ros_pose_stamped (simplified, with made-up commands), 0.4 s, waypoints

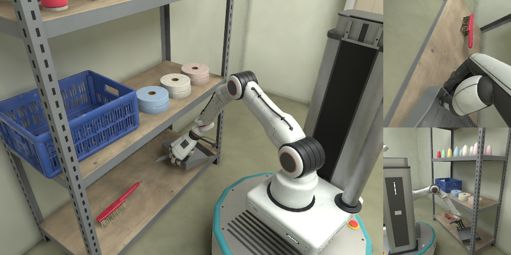R 56 -655 176, -15 -35 -93, 99 -1 -15, 0, tips 22 56 176, 29 75 178, 7 74 177, -17 73 172, -39 73 155. Camera 852 365 1294, -54 -63 -56, -77 64 2
pose: {position: {x: 0.0557, y: -0.6550, z: 0.1758}, orientation: {x: 0.687, y: 0.700, z: -0.180, w: 0.071}}
gripper: {position: 0.0000}
thumb: {thumb_x: 0.0216, thumb_y: 0.0561, thumb_z: 0.1759}
index: {index_x: 0.0288, index_y: 0.0748, index_z: 0.1778}
middle: {middle_x: 0.0066, middle_y: 0.0744, middle_z: 0.1767}
ring: {ring_x: -0.0175, ring_y: 0.0732, ring_z: 0.1720}
little: {little_x: -0.0393, little_y: 0.0733, little_z: 0.1552}

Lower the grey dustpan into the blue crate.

pose: {position: {x: 0.0691, y: -0.5644, z: 0.2886}, orientation: {x: 0.733, y: 0.654, z: -0.182, w: 0.043}}
gripper: {position: 0.0001}
thumb: {thumb_x: 0.0255, thumb_y: 0.0869, thumb_z: 0.1625}
index: {index_x: 0.0279, index_y: 0.0569, index_z: 0.1703}
middle: {middle_x: 0.0068, middle_y: 0.0677, middle_z: 0.1735}
ring: {ring_x: -0.0174, ring_y: 0.0715, ring_z: 0.1715}
little: {little_x: -0.0393, little_y: 0.0741, little_z: 0.1552}
